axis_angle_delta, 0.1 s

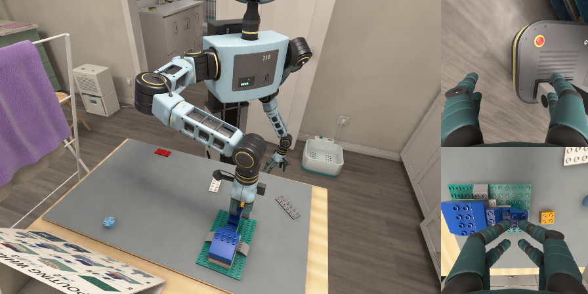R 522 -266 925, 0 0 -100, -70 71 0, 9, tips 19 -12 131, 19 13 131, -19 13 131, -19 -14 131. L 59 268 468, 0 -18 -98, 0 -98 18, 112, tips 19 66 131, 19 -66 131, -19 -66 131, -19 66 131. Base. Camera 876 -520 1499, -70 35 -62, 43 90 3

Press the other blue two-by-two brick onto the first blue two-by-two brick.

right position: 0.0 0.0 0.0; gripper: 0.0; thumb: 0.0 0.5 0.0; index: 0.0 -0.5 0.0; middle: 0.0 -0.5 0.0; ring: 0.0 0.4 0.0
left position: 0.0 0.0 0.0; rotation: -0.99 0.09 -0.05 0.1; index: 0.0 0.0 0.0; middle: 0.0 0.0 0.0; ring: 0.0 0.0 0.0
base: 0.0 0.0 0.0
